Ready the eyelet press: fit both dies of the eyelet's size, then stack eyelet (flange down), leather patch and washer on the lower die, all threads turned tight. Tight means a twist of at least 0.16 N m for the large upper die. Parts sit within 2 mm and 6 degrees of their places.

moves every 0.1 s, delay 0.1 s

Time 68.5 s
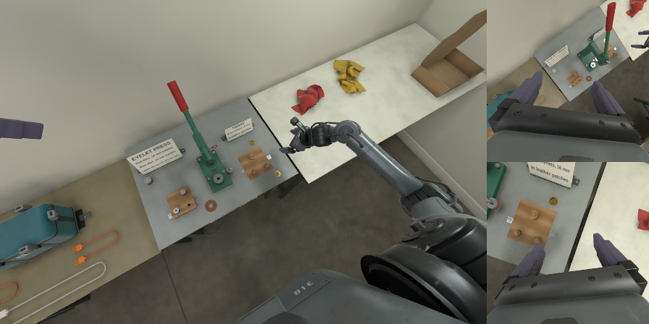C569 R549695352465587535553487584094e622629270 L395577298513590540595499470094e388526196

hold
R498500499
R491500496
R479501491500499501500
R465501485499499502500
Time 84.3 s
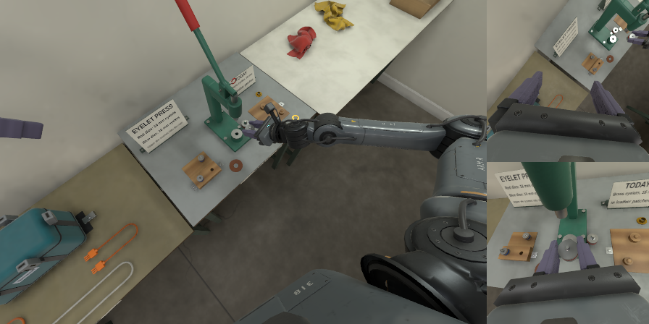C569 R500657347433559546556500583035e622596301 L395576298513590540595499470094e388526196

R471501519
R481498512
R491494506
R498495503
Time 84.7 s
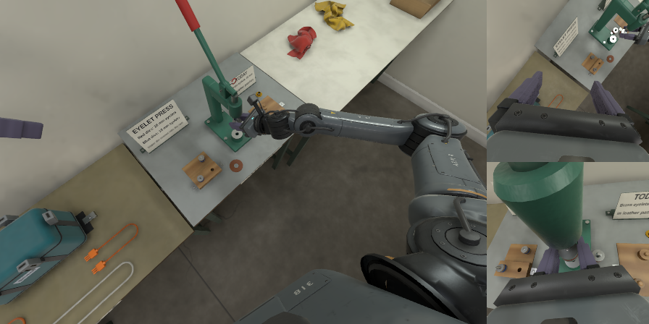C569 R489656353433559546556500583035e611603306 L395576298513590540595499470094e388526196

hold
hold
hold
R500498499
R500496499
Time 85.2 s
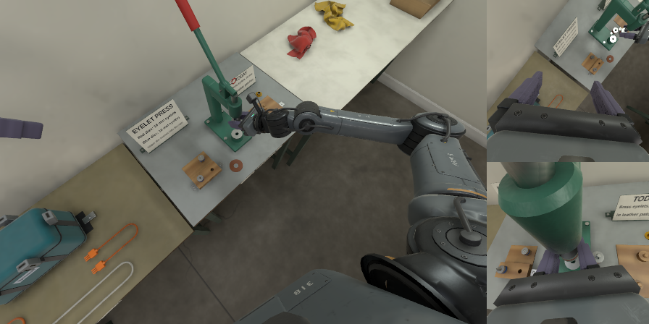C569 R489655354433559546557500583035e610603307 L395576298513590540595499470094e388526196

R500494500
R500494500
R500495500
R500495499
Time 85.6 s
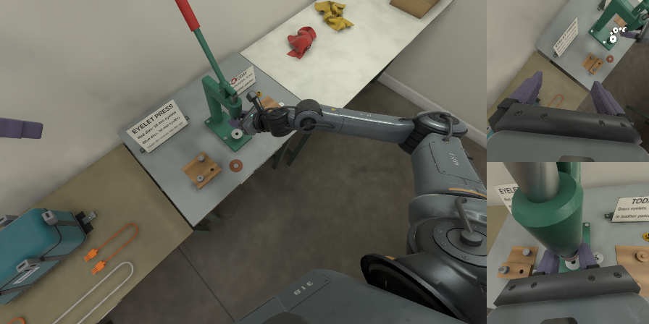C569 R489653354433559546557500582036e610602307 L395576298513590540595499470094e388526196

R500495499
R500500500
hold
hold
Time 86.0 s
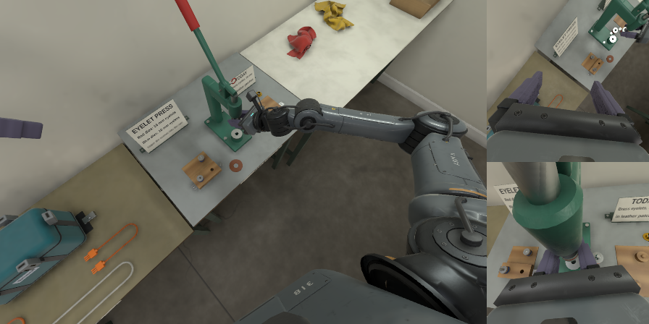C569 R489653354434559546557500582035e610602307 L395576298513590540595499470094e388526196

hold
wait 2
R500498499500494500500
R499497498500487500500
R499497498500480500500
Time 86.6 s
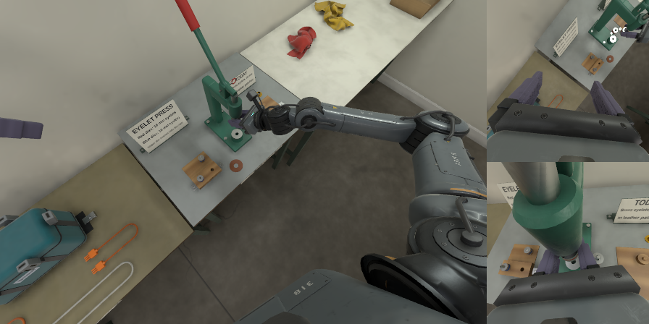C569 R489653354431559541551500586035e611601307 L395576298513590540595499470094e388526196

R499497497500475500500
R499497497500472500500
R499497497500472501500
R500497497501472501500
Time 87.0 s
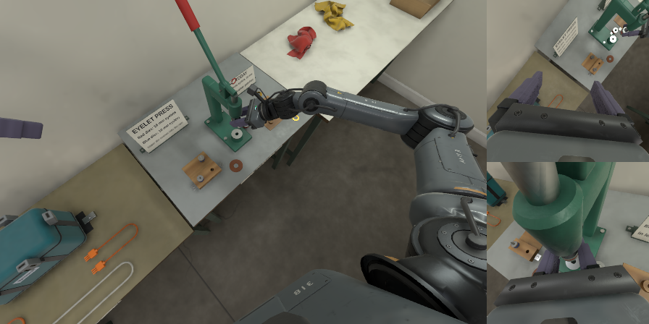C569 R488653353420559512515500599035e610598309 L395576298513590540595499470094e388526196

R500497497500472500500
R500498497500472500500
R500498496500472500500
R501498496500472500500
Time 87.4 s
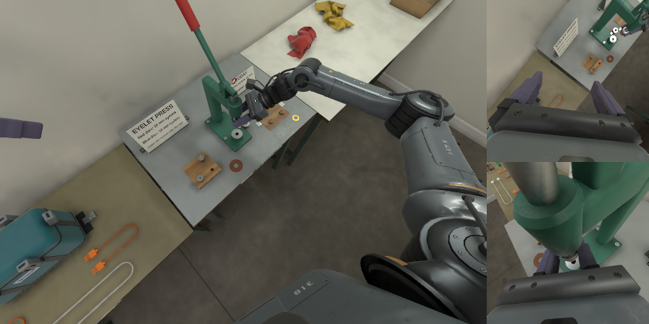C569 R489653351423559478472500596035e600596315 L395576298513590540595499470094e388526196

R501498496500473501500
R501498497500478501500e453476516
R500498498500485500500
R500497498500492500500
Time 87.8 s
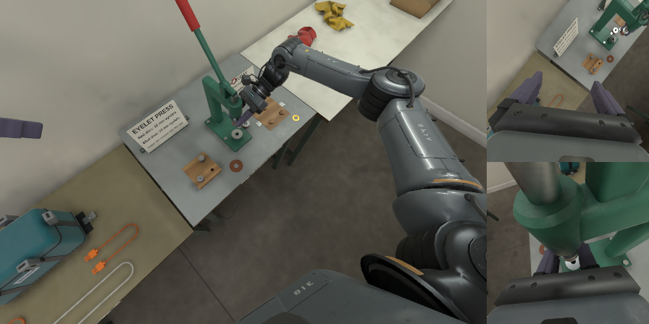C569 R489653350436559451438500579035e575585325 L395576298513590540595499470094e388526196

R500497499
hold
hold
R500499499e503496500
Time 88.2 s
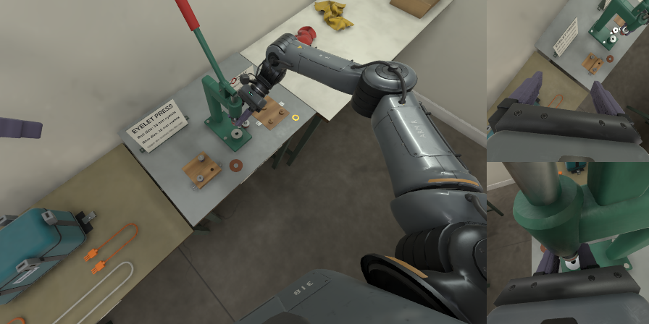C569 R489653350437559449437500578035e573584325 L395576298513590540595499470094e388526196

R500500499e503496500
R500501499e503497500
R500502499e502499500
R500503499e501500500
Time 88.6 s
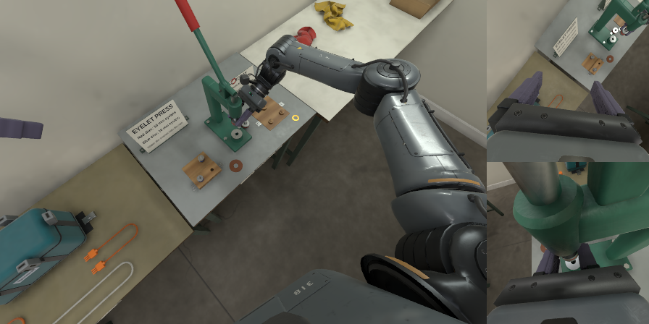C569 R489653350437559449437500577035e574583325 L395576298513590540595499470094e388526196

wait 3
R500502499
R500501499500500500511
hold
hold
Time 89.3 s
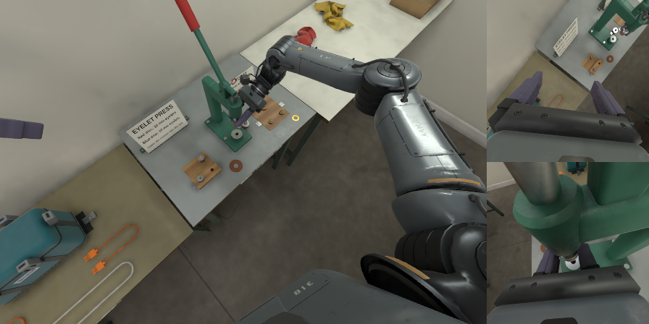C569 R489653350437559449437500577035e574583325 L395577298513590540595499470094e388526196

hold
R500500500500502500500
R499500500500510500500
R499501501500520499500
